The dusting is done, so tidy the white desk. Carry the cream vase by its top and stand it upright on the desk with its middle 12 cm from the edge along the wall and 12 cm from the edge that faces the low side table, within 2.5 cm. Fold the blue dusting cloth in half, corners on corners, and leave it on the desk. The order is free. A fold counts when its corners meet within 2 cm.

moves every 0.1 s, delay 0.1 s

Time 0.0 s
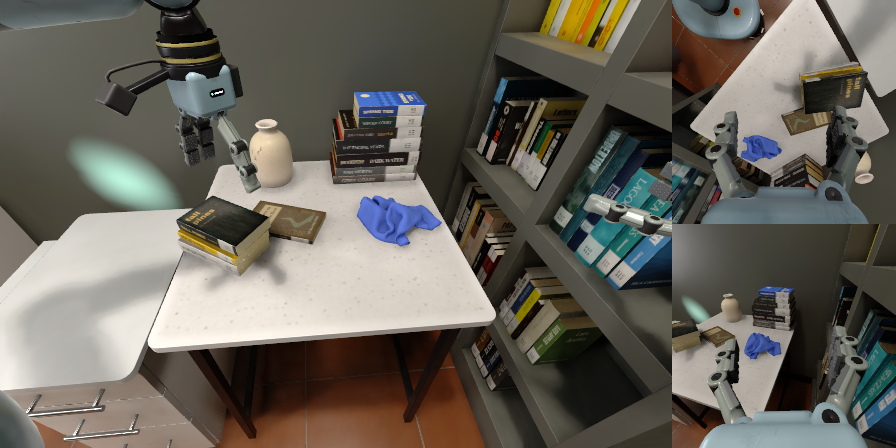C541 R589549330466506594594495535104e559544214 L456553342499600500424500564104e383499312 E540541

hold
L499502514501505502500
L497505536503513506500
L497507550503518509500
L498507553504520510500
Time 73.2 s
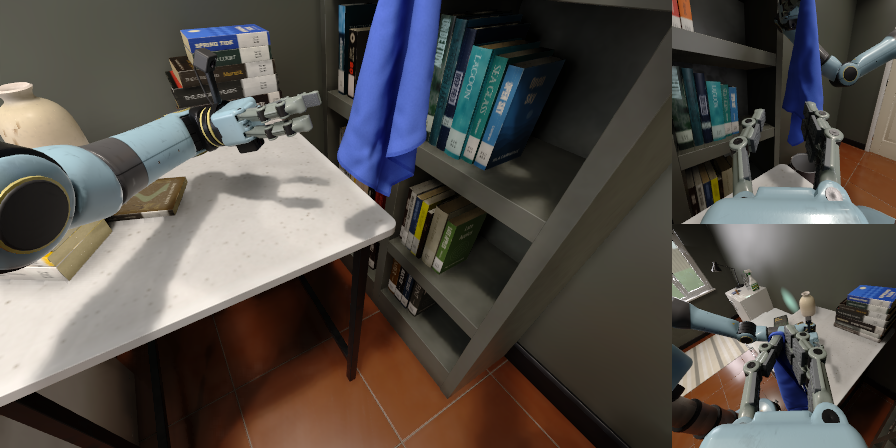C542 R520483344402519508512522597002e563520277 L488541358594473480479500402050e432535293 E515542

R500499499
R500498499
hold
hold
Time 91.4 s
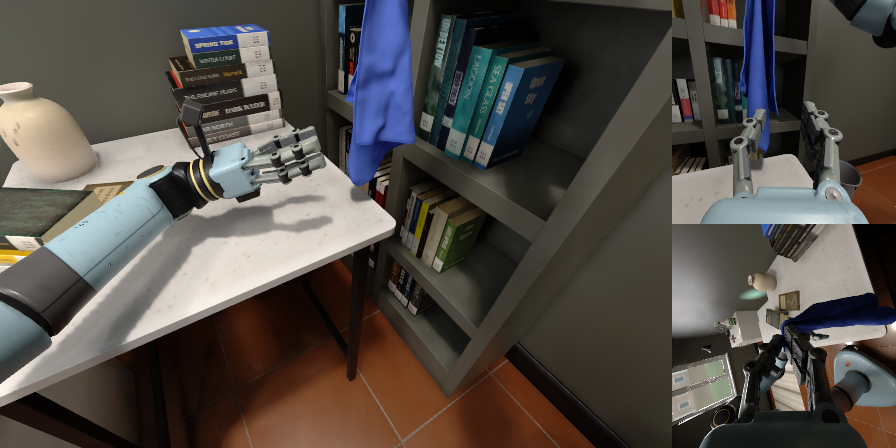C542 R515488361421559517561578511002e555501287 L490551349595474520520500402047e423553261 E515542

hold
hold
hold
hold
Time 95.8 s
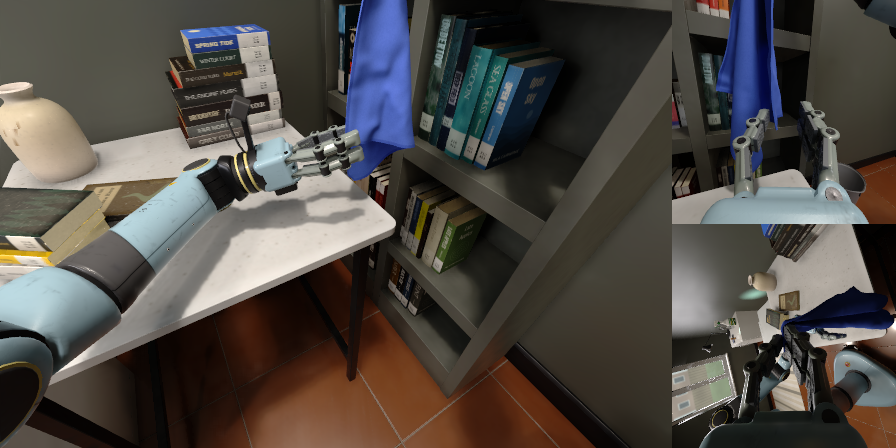C542 R515488361421559517561578511002e555501287 L505551354595474518518500402039e435552267 E515542

L508497501
hold
hold
L499499499500500500480
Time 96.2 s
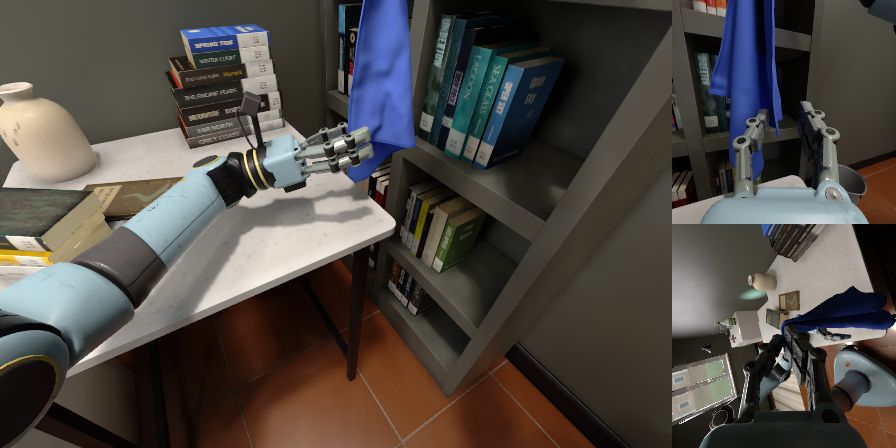C542 R515488361421559517561578511002e555501287 L507550355595474518518500402039e438552268 E515542

L500499500
hold
hold
hold
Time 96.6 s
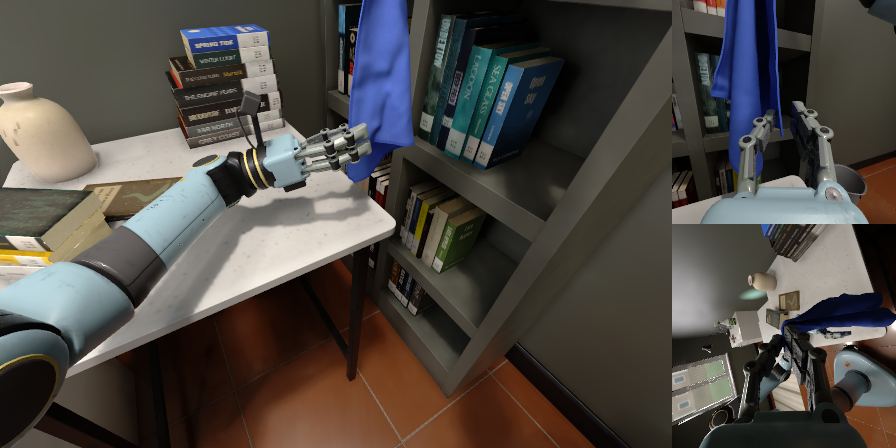C542 R515488361421559517561578511002e555501287 L507550355595474518518500402019e438552268 E515542

hold
L499500500500500500481
hold
hold
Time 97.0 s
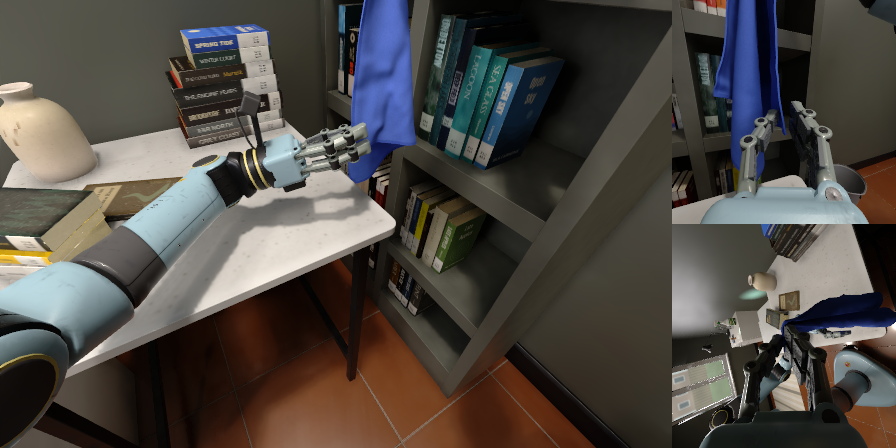C542 R515488361421559517561578511002e555501287 L507550355595474518518500402011e438552268 E515542

L500499500
hold
hold
L499499499
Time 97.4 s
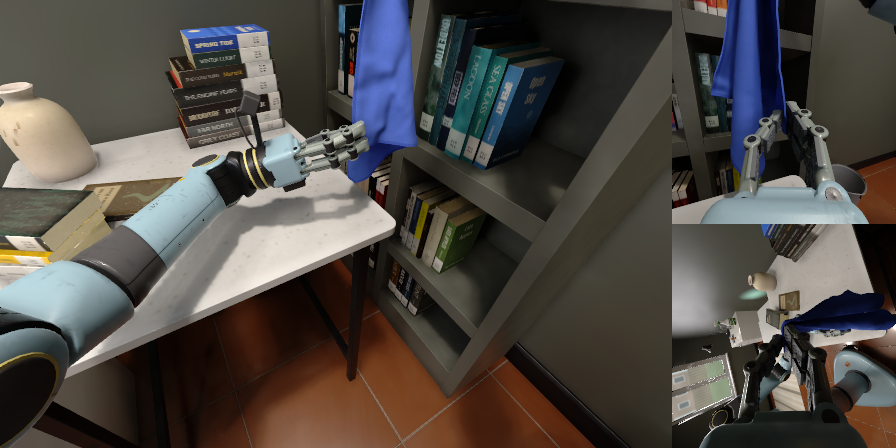C542 R515488361421559517561578511002e555501287 L507550355595474518518500402003e438552268 E515542

L493495497
L486492494
L483491492
L484492492
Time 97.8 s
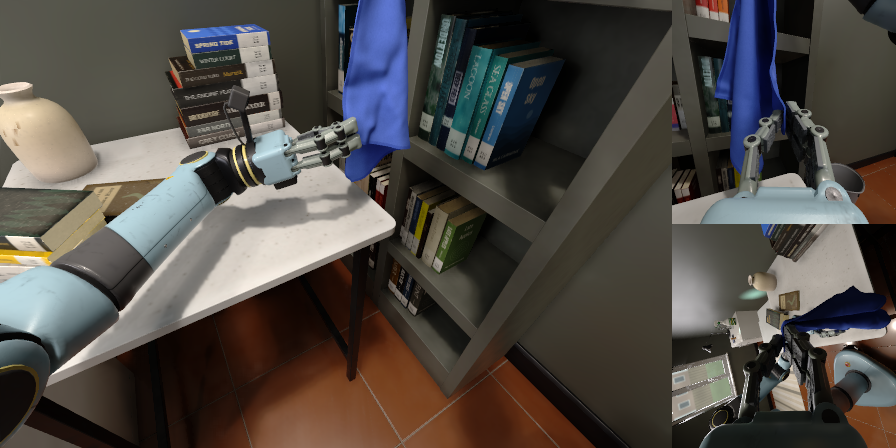C542 R515488361421559517561578511002e555501287 L503548353595474518518500402003e435552266 E515542

L490494496500500500500
hold
hold
hold
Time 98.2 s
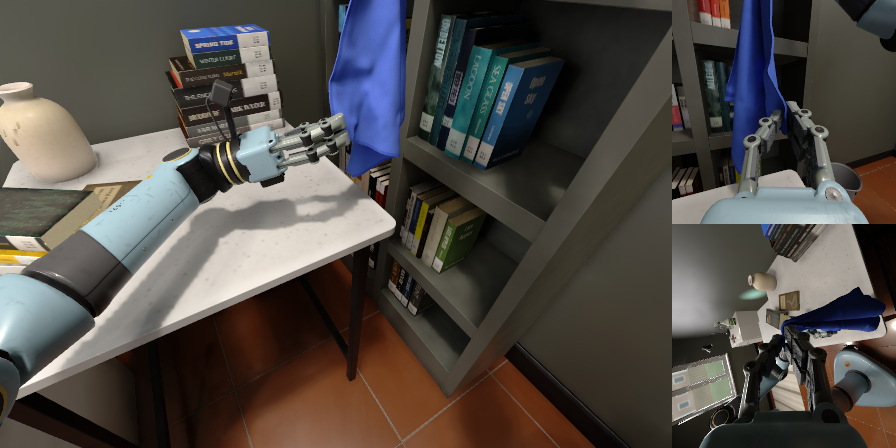C542 R515488361421559517561578511002e555501287 L500546352595474518518500402003e431553264 E515542

hold
hold
hold
hold
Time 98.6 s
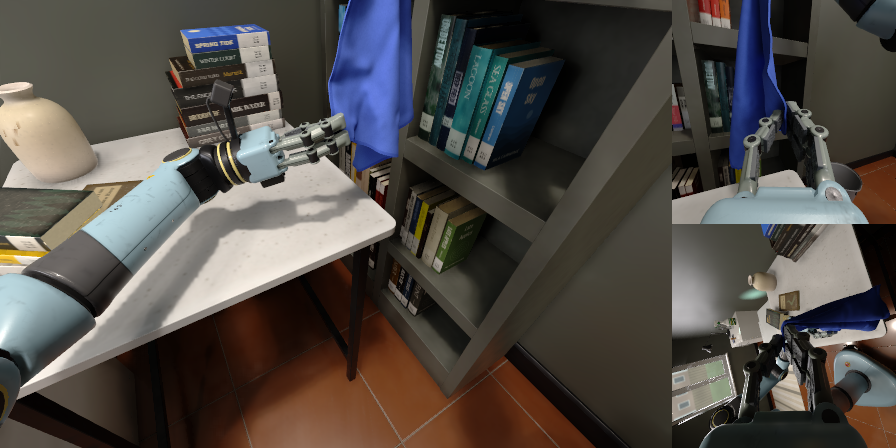C542 R515488361421559517561578511002e555501287 L500546352595474518518500402003e431553264 E515542

hold
L500500499
hold
hold
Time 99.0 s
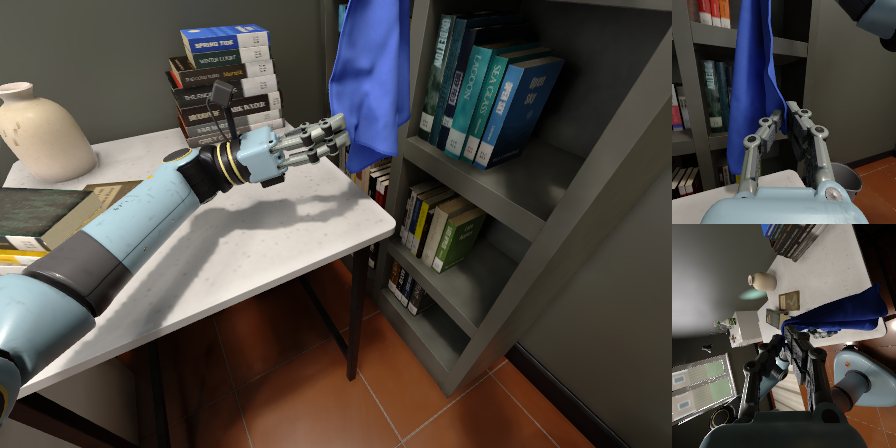C542 R515488361421559517561578511002e555501287 L500546352595474518518500402003e431553264 E515542

hold
hold
hold
hold
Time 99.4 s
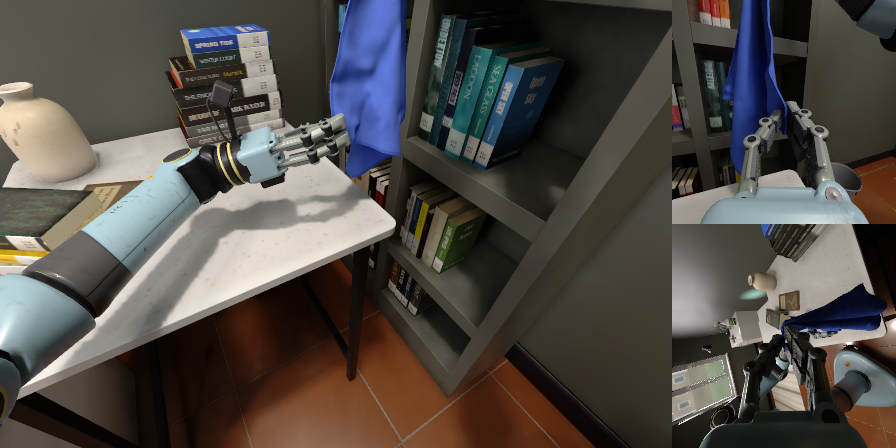C542 R515488361421559517561578511002e555501287 L500546352595474518518500402003e431553264 E515542

hold
hold
hold
hold
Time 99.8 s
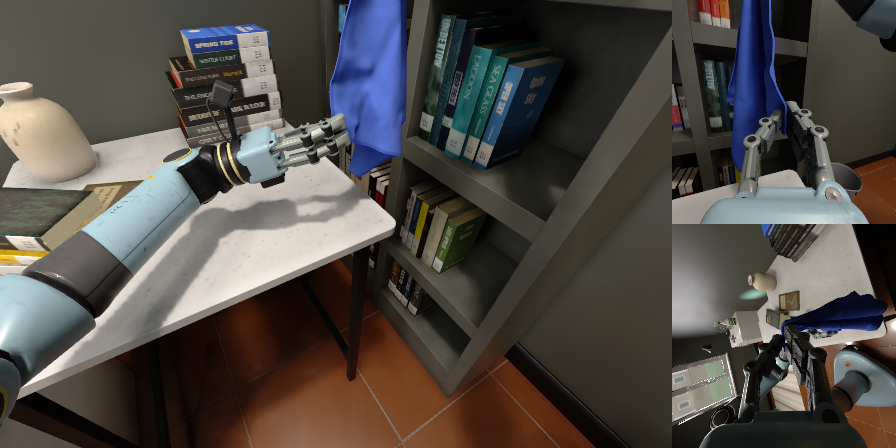C542 R515488361421559517561578511002e555501287 L500546352595474518518500402003e431553264 E515542

hold
hold
hold
hold
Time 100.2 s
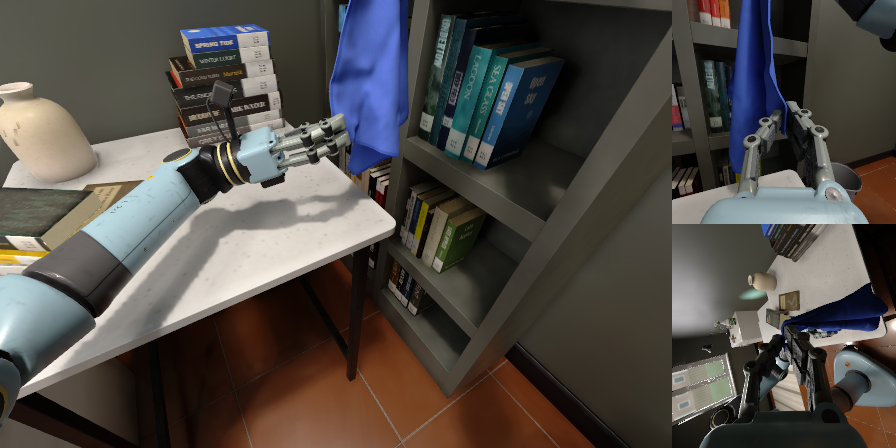C542 R515488361421559517561578511002e555501287 L500546352595474518518500402003e431553264 E515542

hold
hold
hold
hold
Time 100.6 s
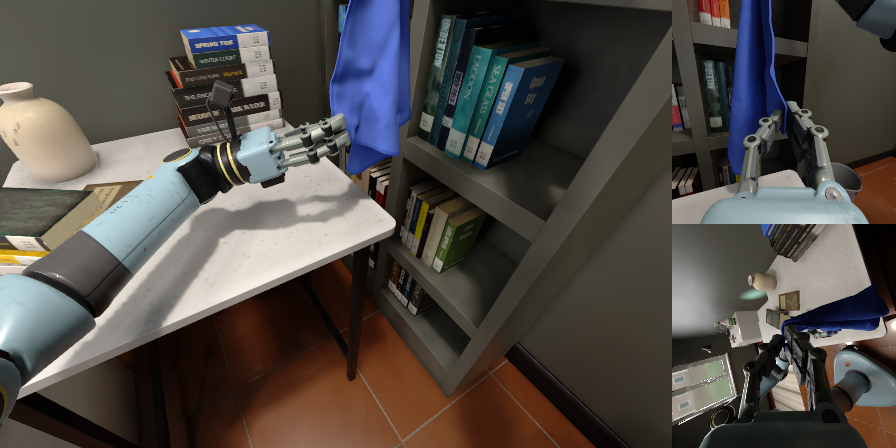C542 R515488361421559517561578511002e555501287 L500546352595474518518500402003e431553264 E515542

hold
hold
hold
hold
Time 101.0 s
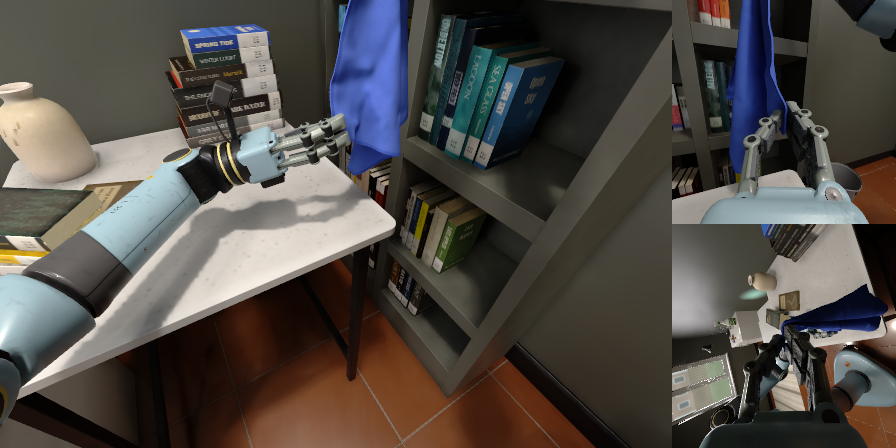C542 R515488361421559517561578511002e555501287 L500546352595474518518500402003e431553264 E515542

hold
hold
hold
hold
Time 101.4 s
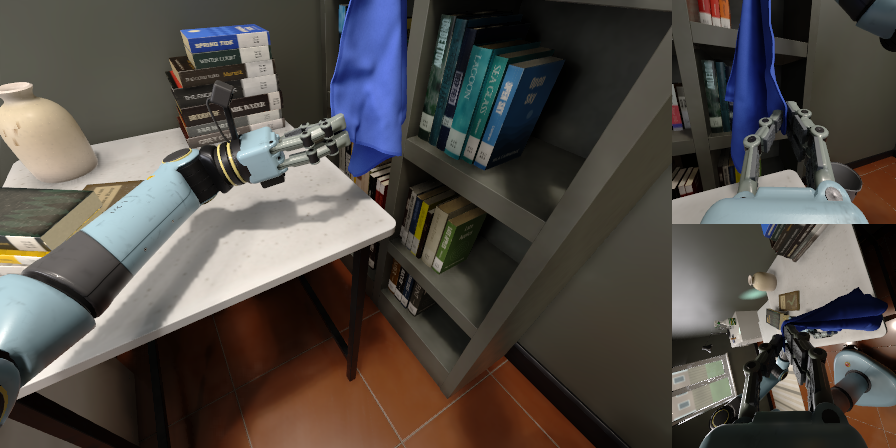C542 R515488361421559517561578511002e555501287 L500546352595474518518500402003e431553264 E515542

hold
hold
hold
hold
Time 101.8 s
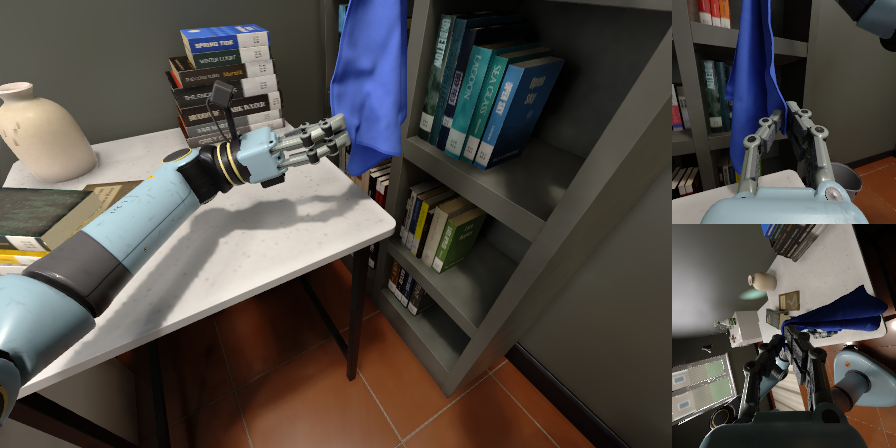C542 R515488361421559517561578511002e555501287 L500546352595474518518500402003e431553264 E515542

hold
hold
hold
hold
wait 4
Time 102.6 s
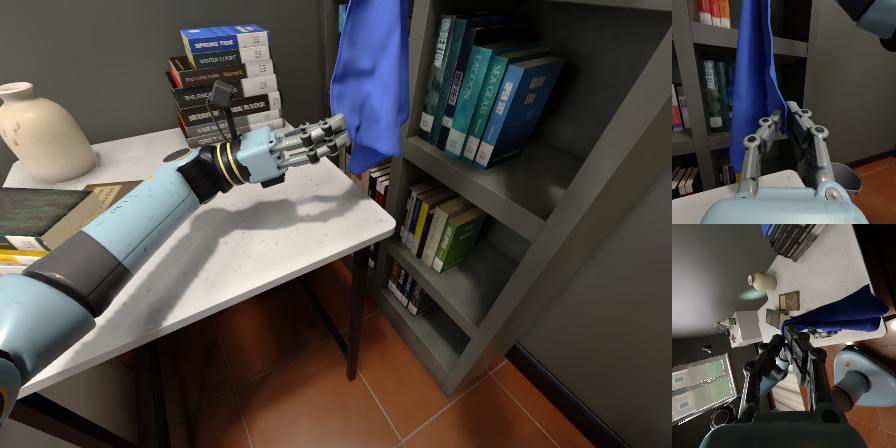C542 R515488361421559517561578511002e555501287 L500546352595474518518500402003e431553264 E515542

hold
hold
hold
hold
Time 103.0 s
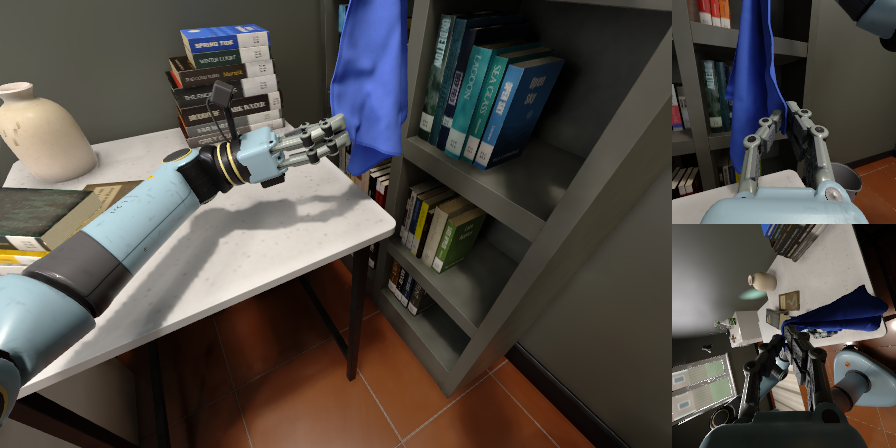C542 R515488361421559517561578511002e555501287 L500546352595474518518500402003e431553264 E515542

hold
hold
hold
hold
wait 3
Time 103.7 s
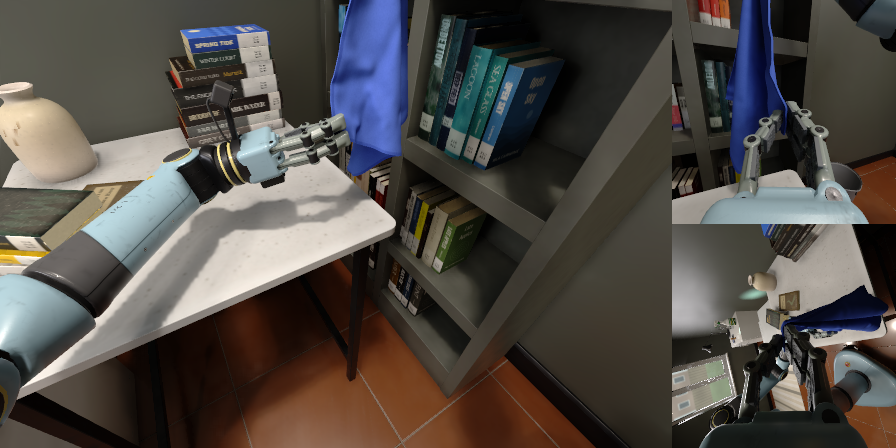C542 R515488361421559517561578511002e555501287 L500546352595474518518500402003e431553264 E515542

hold
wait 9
R499505498500502502500 L487500492498502504500
R499510495500503504500 L475500485496505508500
R498512493499503504500 L469499482495506510500
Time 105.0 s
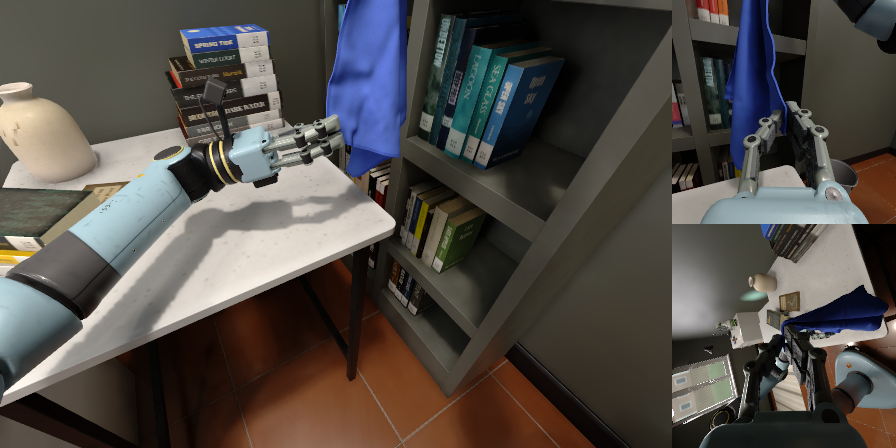C542 R516484359420557519560580510002e555496284 L497541348596479516516498401003e428548262 E515542

R499512493498503504500 L471497484495506510500
R500512493498503503500 L473495485494506511500
R501512492499503502500 L475493486494506511500
R501512491499503502500 L476491487494505512500
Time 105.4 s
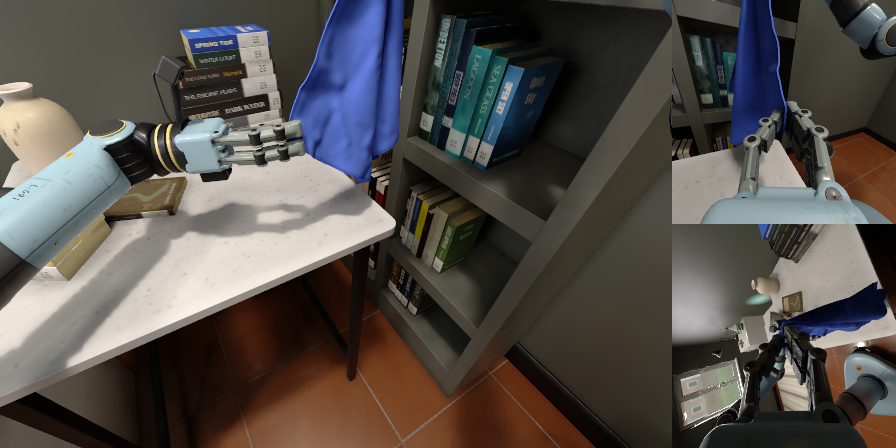C542 R515495358418554521556583506002e554510282 L484545343599496509509492401003e413551260 E515542

R501512492499503502500 L477491488494503512500
R501511492499502502500 L479490488494503513500
R501511491499502502500 L481489488494503513500
R501511491 L483489489494502513500
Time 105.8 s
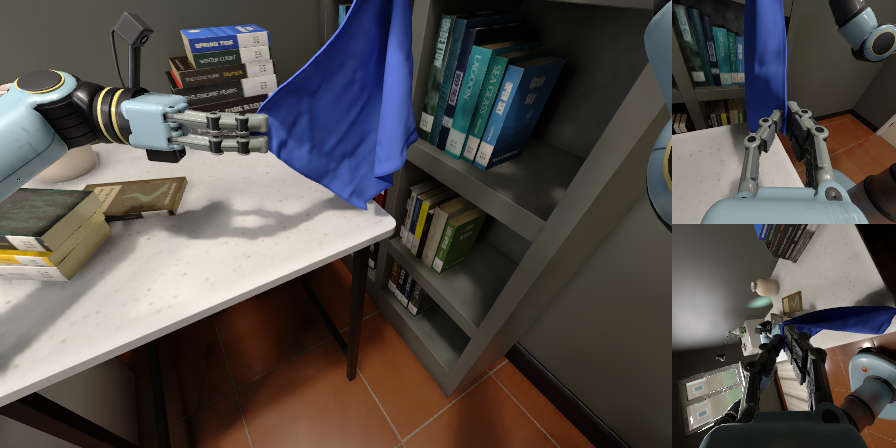C542 R516500354418551524554584502002e553518278 L475541337599515504506484401003e398544260 E515542

R501512492500501501500 L485488488494501512500
R501511491500501501500 L487487487494501512500
R502511490499502502500 L488486486495501512500
R503510490 L490484485495502512500
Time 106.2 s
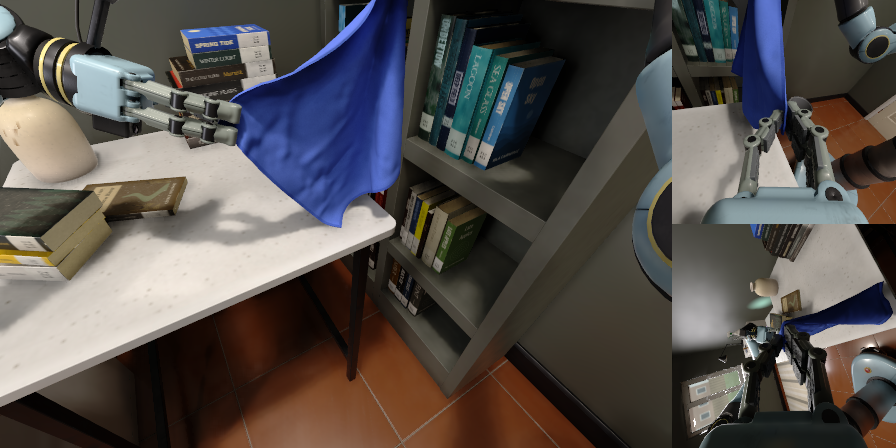C542 R516505350417550526552585501002e552524274 L469536332594534500509477403003e386535260 E515542

R503510489500501501500 L492483483495502512500
R504509488501500501500 L495481481496501512500
R504509487 L498480478498501511500
R505509486500500501500 L501479477498502509500
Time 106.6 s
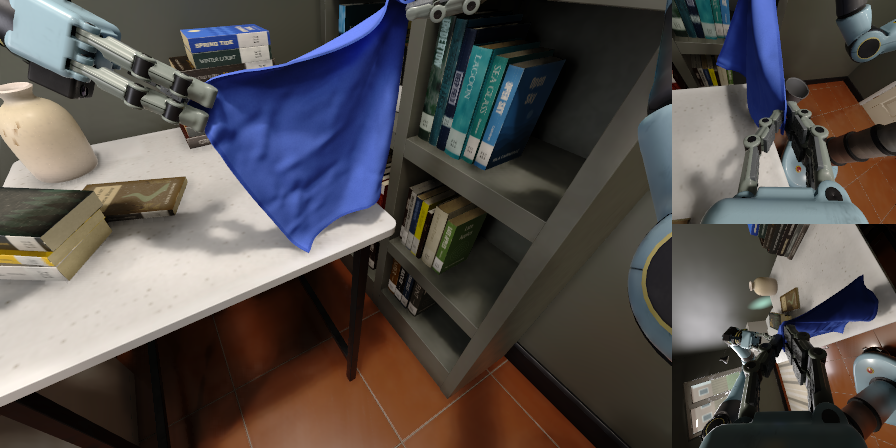C542 R518509346417548527550586501002e551530269 L466529324586550496512472405003e376524262 E515542

R506508486 L503480477498502508500
R506508487501500500500 L505483478499501507500
R505509487501500500500 L506487479500500506500
R505510488 L506491481500499505500
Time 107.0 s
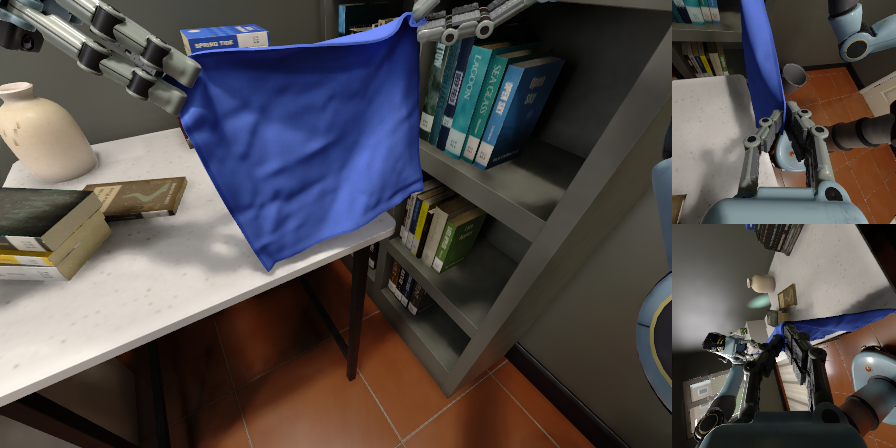C542 R520513340417548528550587501002e552535264 L468521314579561494514472405003e370515265 E515542

R505510489501500500500 L506496483499498504500
R505512491 L505501487499497503500
R504513492 L504506489499497503500
R503514493499500499500 L503510492499497503500
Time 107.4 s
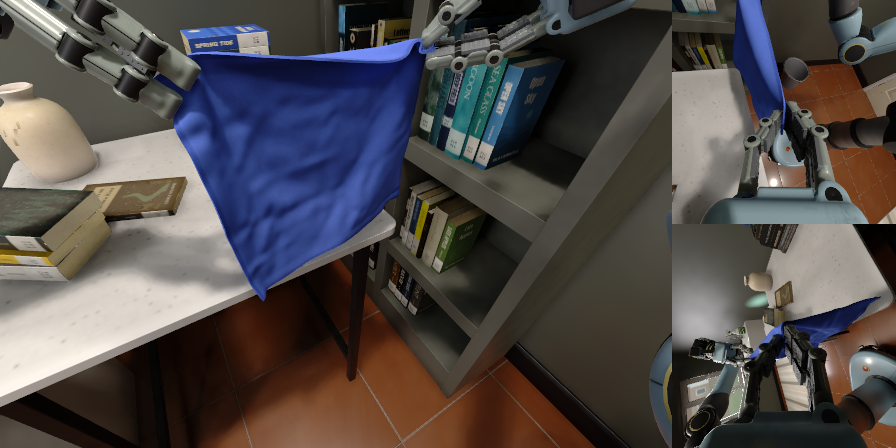C542 R522518336417547529550587502002e553539259 L470520308576565496519473406003e368512265 E515542

R502516494498501499500 L502514494499496503500
R502519496498501499500 L501517495499496503500
R502522496498500499500 L501520495498496502500
R502525497497500500500 L500523496498496502500
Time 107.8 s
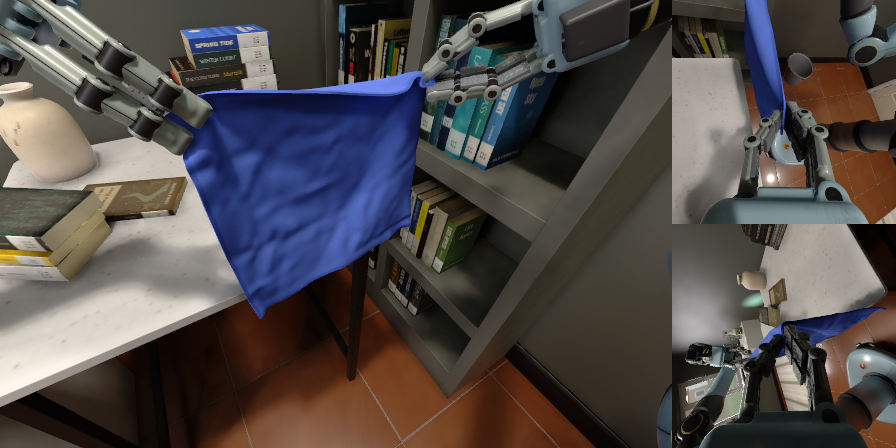C542 R523526334418549528551586500002e553543255 L471527305573568499525472407003e369516262 E515542

R502527497497501500500 L499525497498495502500
R501527497497501499500 L499527496498495502500
R501526497497501499500 L499525496499496502500
R501516499 L499516498
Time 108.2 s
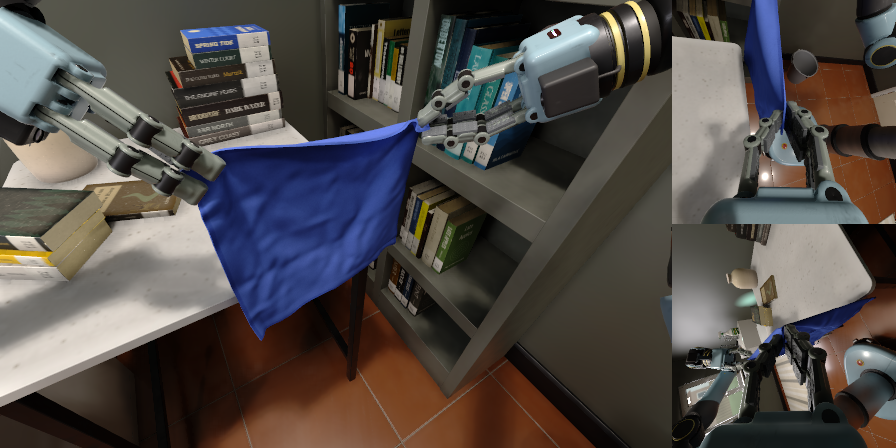C542 R524537333418551527552586495002e553546250 L471538304572570502532470410003e372522255 E515542

R501506499 L499505499500499501500
hold
R500499500499500500500
hold
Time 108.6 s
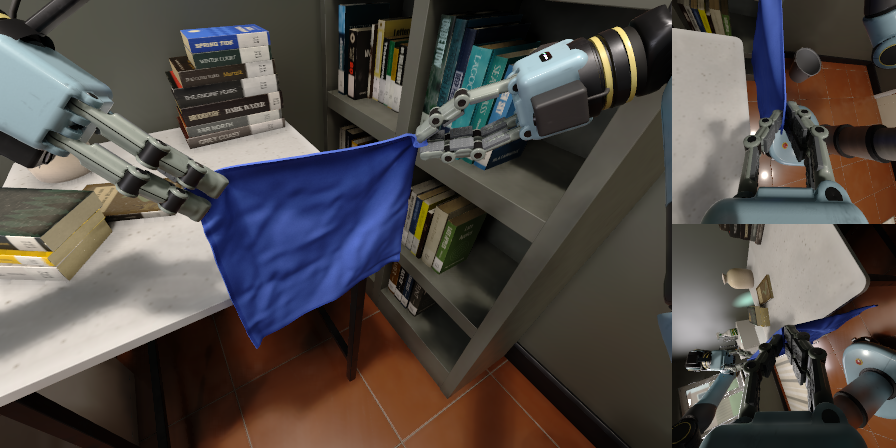C542 R524540332418551526552585494002e553547248 L471541303571570503534470411003e372524252 E515542

hold
hold
hold
hold
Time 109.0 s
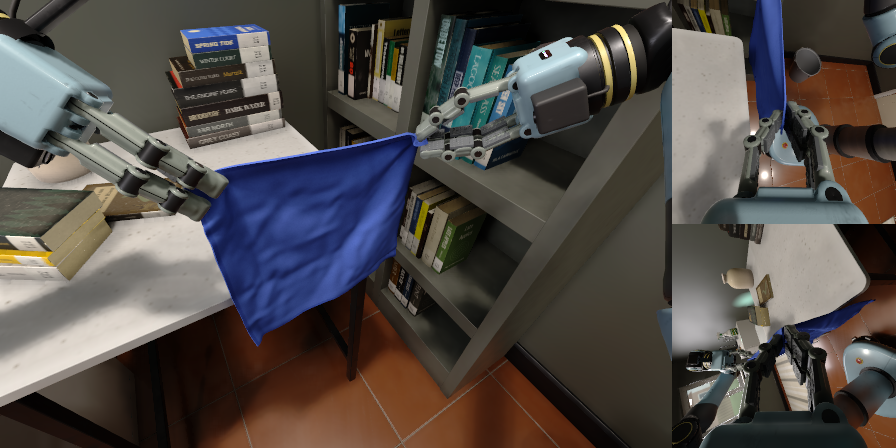C542 R524540333418552526552585494002e553547249 L471541303571570503534470411003e372524252 E515542

hold
hold
hold
hold
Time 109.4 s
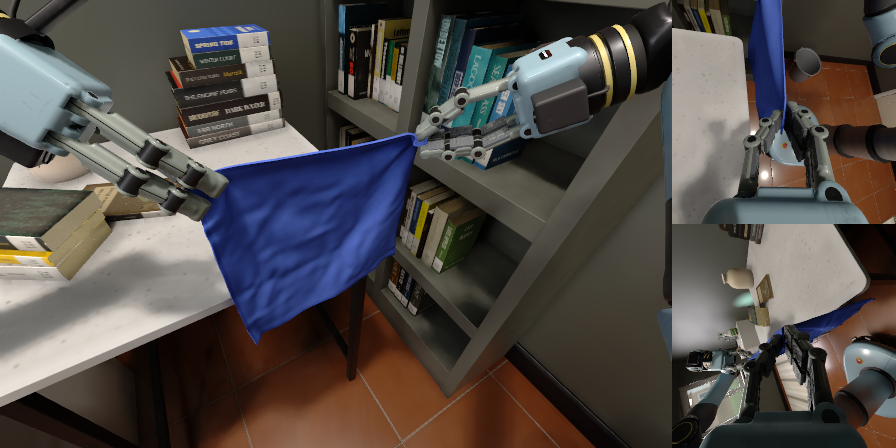C542 R524540333418552526552585494002e553547249 L471541303571570503534470411003e372524252 E515542

hold
hold
hold
hold
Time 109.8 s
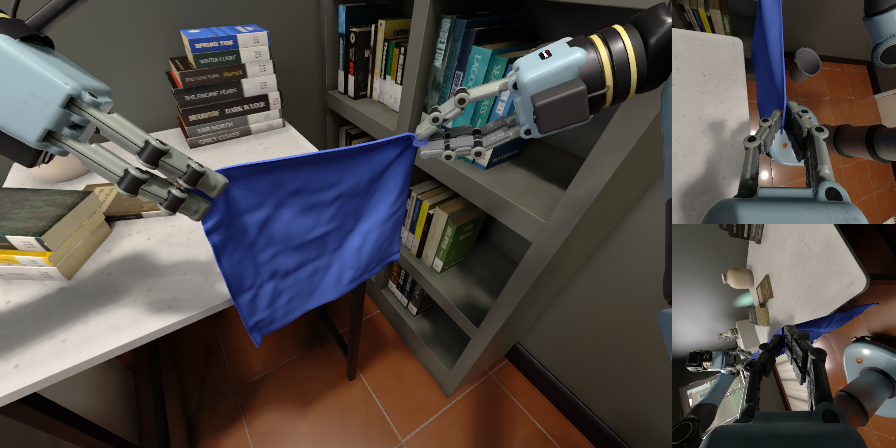C542 R524540333418552526552585494002e553547249 L471541303571570503534470411003e372524252 E515542

hold
hold
hold
hold
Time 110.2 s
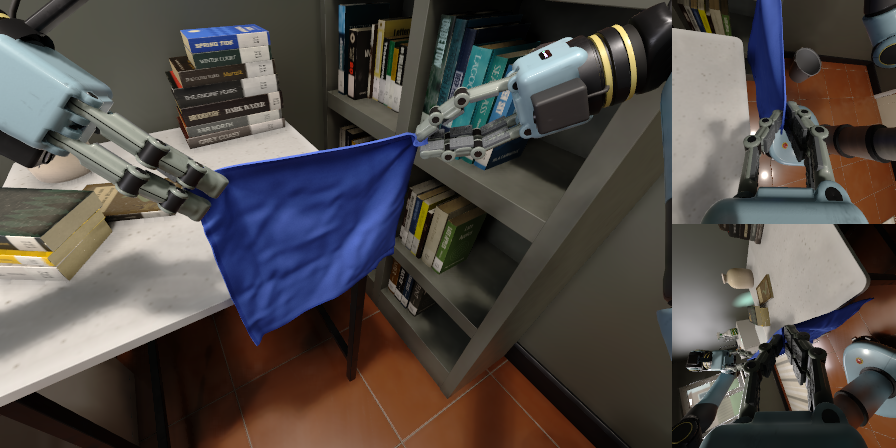C542 R524540333418552526552585494002e553547249 L471541303571570503534470411003e372524252 E515542

hold
hold
hold
hold
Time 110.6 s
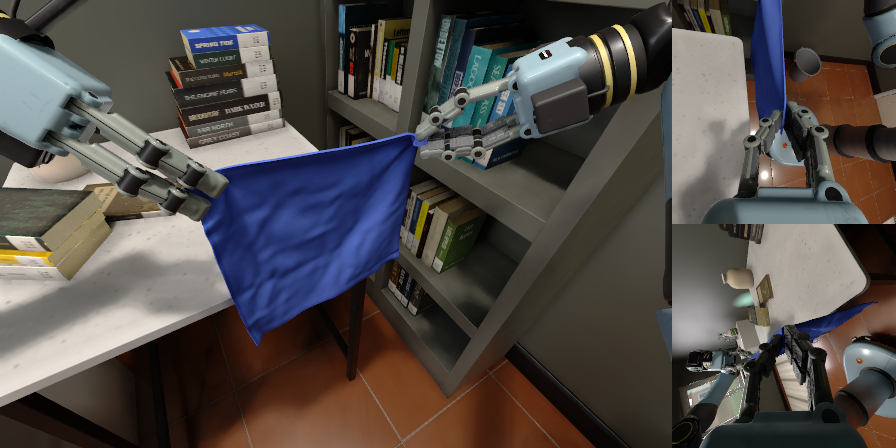C542 R524540333418552526552585494002e553547249 L471541303571570503534470411003e372524252 E515542

hold
hold
hold
hold
hold
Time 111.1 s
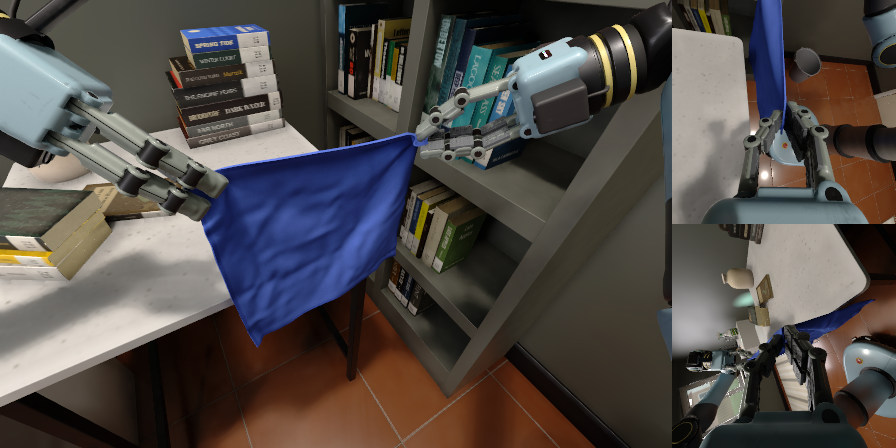C542 R524540333418552526552585494002e553547249 L471541303571570503534470411003e372524252 E515542

R496500505499499502500 L497500506502500501500
R492500512498497504500 L493501512505501502500
R489500518497497504500 L489501517507501503500
R488500520497498504500 L487500519507500504500
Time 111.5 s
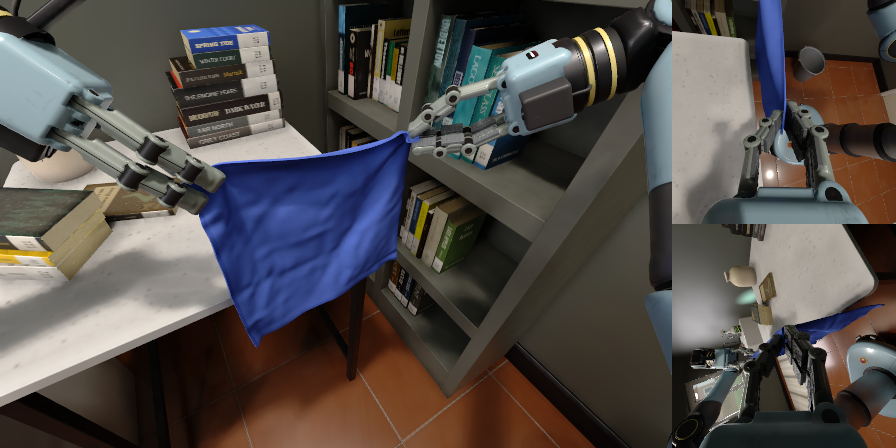C542 R524535333416549523549587493002e554540248 L471535305570572505532475409003e373518253 E515542

R487501522497499505500 L485500522507499505500
R485501525497499505500 L484501525508499505500
R484502528496500504500 L484502528508499505500
R483502529496502504500 L483502528508498504500
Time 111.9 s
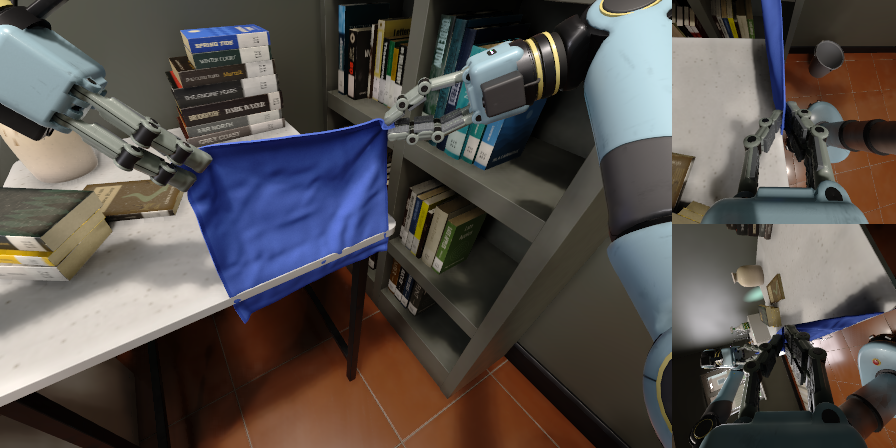C542 R518535344412544518543590489002e554534257 L464536315564575513534487407003e370512255 E515542

R484502529497503504500 L483502528508498504500
R485501528497503503500 L484502526508498504500
R485502527496504502500 L484503526508498503500
R485502527496506502500 L484503526508498503500
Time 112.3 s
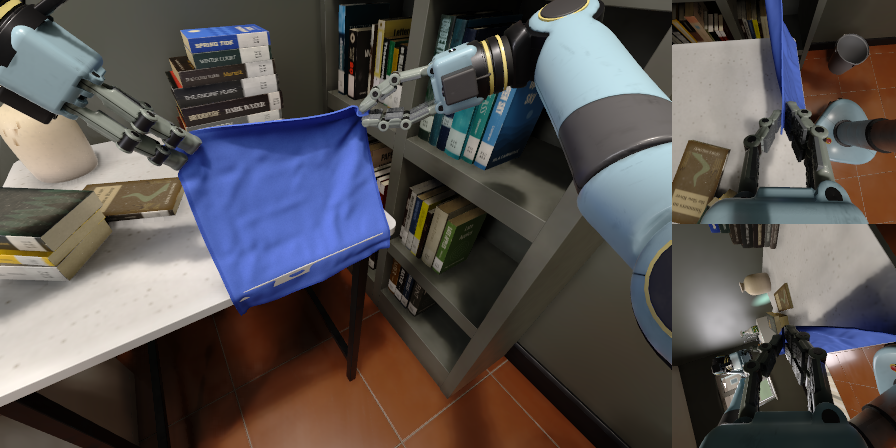C542 R508542358410540517538591483002e552530269 L455543329560577524538500407003e368515258 E515542

R485502526496507502500 L484503526508498503500
R486502526496507501500 L485502525508498503500
R487502524496508501500 L486502523508498503500
R488503522496508501500 L488503521508499503500
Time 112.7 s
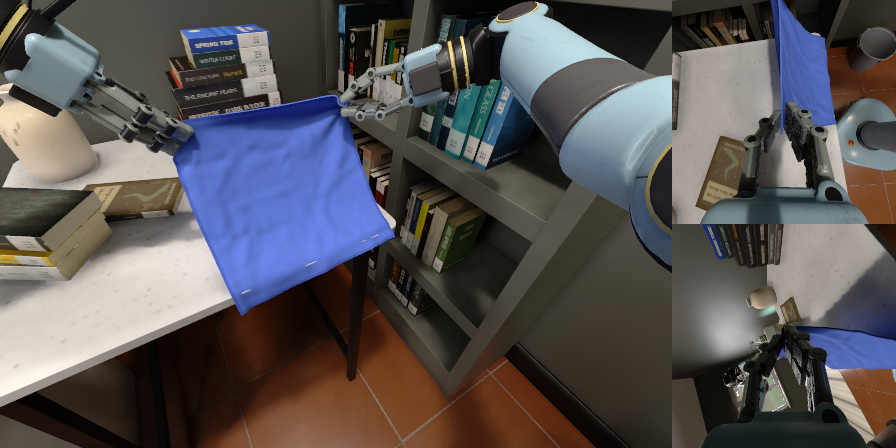C542 R501543369410539522533591474002e551521276 L448544340556576534540512409003e368515259 E515542

R491504518495508501500 L491505516507500503500
R493506513495507501500 L493507512506500503500
R495510510495507501500 L495511509505500502500
R496514508494508501500 L496515507504500501500
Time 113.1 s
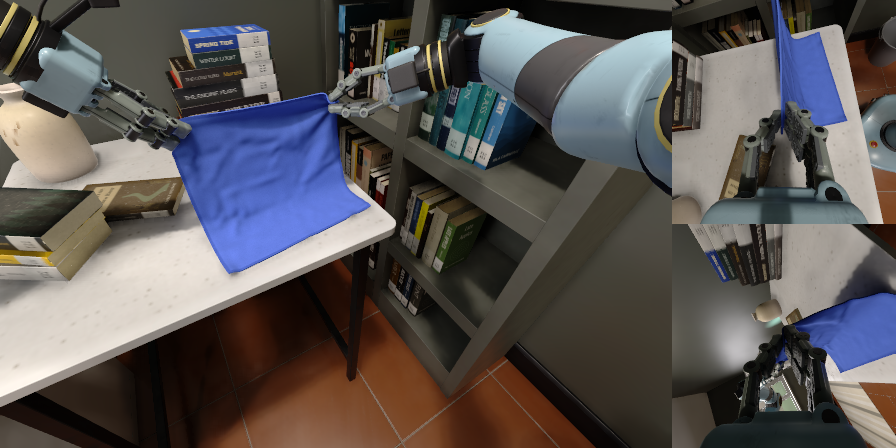C542 R497546376412539528528589465002e550513281 L444547347552574541539522411003e369517259 E515542

R498518506494508501500 L496519504503499501500
R498519503495507501500 L498519502502499501500
R500512501497505500500 L499512501
hold
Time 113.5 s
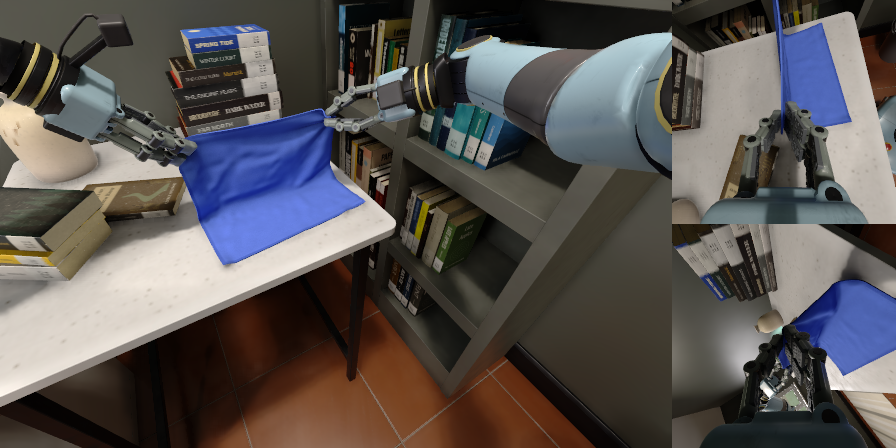C542 R496553378415540534523586455002e549511282 L443554349551573545540526412003e372523256 E515542

R500500500
hold
hold
hold
